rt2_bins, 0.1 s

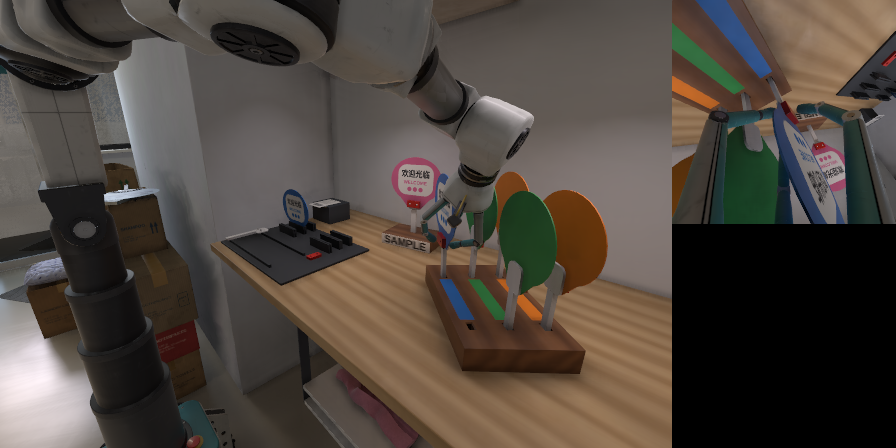R 602 -456 958, 42 44 -79, 12 84 53, 28, tips 0 -17 198, 24 15 199, -14 7 199. Base. Camera 5 -786 1209, 61 73 -31, 76 -65 -4

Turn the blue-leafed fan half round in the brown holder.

0 128 128 134 121 137 128 201 128 128 128 127 128 128 128 128 128 128 128 128
